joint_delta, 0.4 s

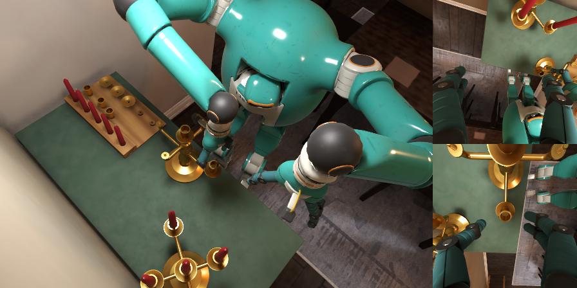R joints 131 42 -101 106 -64 68 88, 399 -3 258, 1 0 -100, -99 11 -1, 65, tips 0 -42 145, 12 41 147, -12 41 147. L joints 114 63 -61 84 -73 114 -37, 489 209 442, 0 0 -100, 0 -100 0, 126, tips 0 75 145, 12 -74 147, -12 -74 147. Torso joints 457. Base. Camera 746 138 1014, -44 -17 -88, -52 85 10

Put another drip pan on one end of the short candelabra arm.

R518657491614506525441501t500500500i500500500m500500500 L502501501501500501501500 B500500500
